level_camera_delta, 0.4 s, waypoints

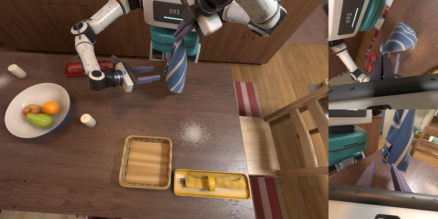R -36 574 458, 81 37 44, 48 -1 -88, 47. L 55 369 459, -30 86 40, 52 50 -69, 3. Base. Camera 754, 2 90 43, 100 -2 0

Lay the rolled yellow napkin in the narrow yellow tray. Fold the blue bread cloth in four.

R555520531501500500497 L500500500500500500503 B500500500
